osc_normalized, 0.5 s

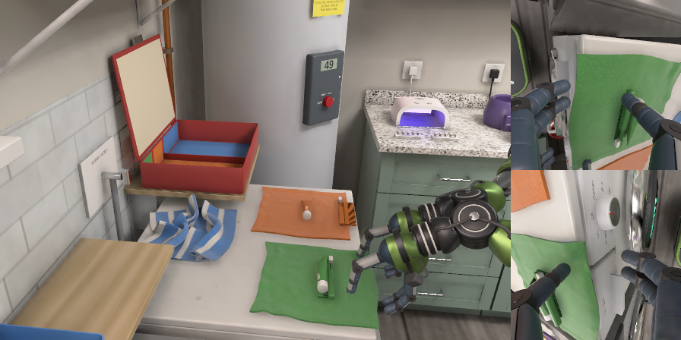R 384 -87 4, 53 0 -85, -85 0 -53, 62, tips 0 -40 146, 12 39 147, -12 39 147. L 417 80 41, 40 0 -91, 91 -1 40, 62, tips 0 41 146, 12 -39 147, -12 -39 146. Base. Camera 561 791 628, 11 -90 -42, -99 -13 1

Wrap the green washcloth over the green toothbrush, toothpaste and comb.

[-0.009, 0.038, -0.004, 0.000, 0.000, 0.000, 0.01, 0.000, 0.000, 0.000, 0.000, 0.000, 0.000, 0.000, 0.000, 0.000, -0.138, 0.041, -0.139, -0.011, -0.170, 0.008, 0.01, 0.000, 0.000, 0.000, 0.000, 0.000, 0.000, 0.000, 0.000, 0.000, 0.000, 0.000, 0.000]
